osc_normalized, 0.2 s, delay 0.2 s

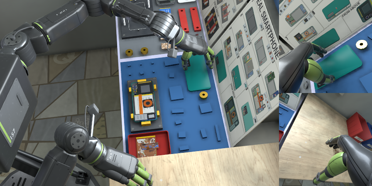R 491 -155 175, 0 0 -100, 100 0 0, 96, tips 15 -12 123, 21 106 124, 4 106 125, -13 107 122, -28 104 102. L 604 370 34, 1 -1 -100, -96 -28 -1, 69, tips 15 -10 126, 23 -97 127, 6 -90 125, -10 -40 64, -21 -39 57. Base. Camera 740 -680 1264, -20 58 -79, 97 20 -9

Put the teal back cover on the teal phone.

[0.000, 0.000, 0.000, 0.000, 0.000, 0.000, -1.00, 0.000, 0.000, 0.000, 0.000, 0.000, 0.000, 0.000, 0.000, 0.000, 0.000, 0.000, 0.000, 0.000, 0.000, 0.000, -0.008, -0.019, -0.068, -0.002, 0.002, 0.031, -0.75, 0.000, 0.000, 0.000, 0.000, 0.000, 0.000, 0.000, 0.000, 0.000, 0.000, 0.000, 0.000, 0.000, 0.000, 0.000, 0.000, 0.000, 0.000]
